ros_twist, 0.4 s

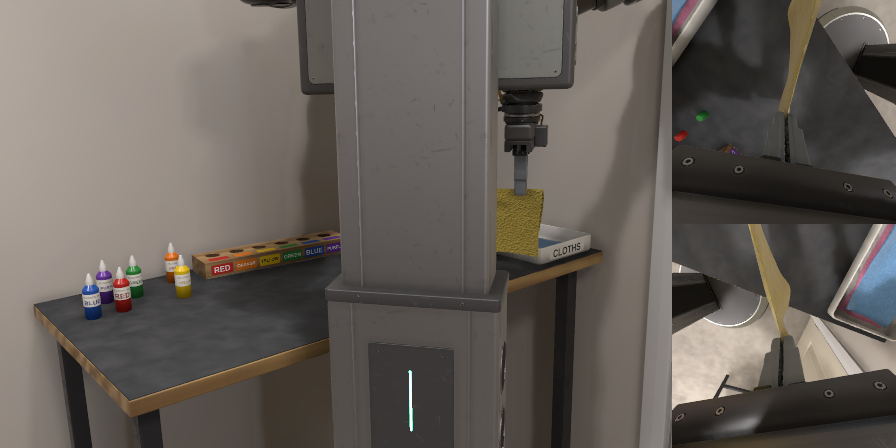R 353 -93 175, 0 0 -100, 100 -4 0, 2. L 358 82 175, 0 0 -100, -100 3 0, 2. Base. Camera -967 -176 425, 92 31 -23, 31 -95 -4

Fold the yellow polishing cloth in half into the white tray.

right_twist: {linear: {x: 0.000, y: 0.003, z: -0.001}, angular: {x: 0.00, y: 0.00, z: 0.00}}
right_gripper: {position: 0.000}
left_twist: {linear: {x: 0.000, y: 0.002, z: 0.000}, angular: {x: 0.00, y: 0.00, z: 0.00}}
left_gripper: {position: 0.000}
cmd_vel: {linear: {x: 0.000, y: 0.000}, angular: {z: -0.051}}
